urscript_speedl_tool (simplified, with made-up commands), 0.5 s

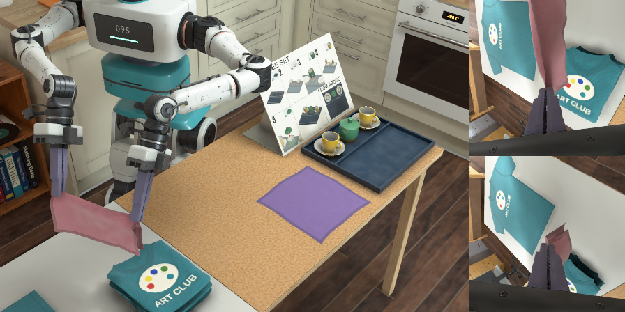R -428 914 1051, -1 79 -61, 38 57 73, 2. L -223 913 966, -22 82 -53, 32 57 76, 2. Base. Camera 1931, 0 61 80, 100 -1 0

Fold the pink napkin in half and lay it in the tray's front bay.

right: speedl(in_tool([-0.003, 0.002, 0.000, 0.00, 0.00, 0.00]), a=5)
right: rq_move(251)
left: speedl(in_tool([-0.005, 0.002, -0.001, 0.00, 0.00, 0.00]), a=5)
left: rq_move(249)
set_base([-0.021, 0.001, -0.050])
